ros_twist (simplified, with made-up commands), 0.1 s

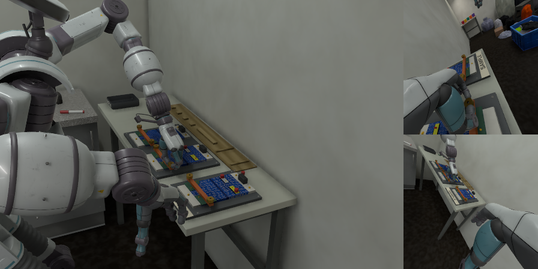R 296 -532 195, 0 0 -100, 83 56 0, 119, tips 21 -14 152, 30 130 154, 6 130 155. L 549 42 21, 0 1 -100, -26 97 1, 7, tips 25 -39 133, 27 -77 134, 9 -56 79. Base. Camera 41 -1286 824, 39 82 -42, 91 -42 2

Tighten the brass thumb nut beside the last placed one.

right_twist: {linear: {x: 0.000, y: 0.000, z: 0.000}, angular: {x: 0.00, y: 0.00, z: 0.00}}
right_gripper: {position: 0.119}
right_thumb: {thumb_x: 0.000, thumb_y: 0.000, thumb_z: 0.000}
right_index: {index_x: 0.000, index_y: 0.000, index_z: 0.000}
right_middle: {middle_x: 0.000, middle_y: 0.000, middle_z: 0.000}
left_twist: {linear: {x: -0.002, y: -0.004, z: 0.000}, angular: {x: -0.05, y: 0.01, z: -0.30}}
left_gripper: {position: 0.000}
left_thumb: {thumb_x: 0.000, thumb_y: 0.000, thumb_z: 0.000}
left_index: {index_x: 0.000, index_y: 0.000, index_z: 0.000}
left_middle: {middle_x: 0.000, middle_y: 0.000, middle_z: 0.000}
cmd_vel: {linear: {x: 0.000, y: 0.000}, angular: {z: 0.00}}
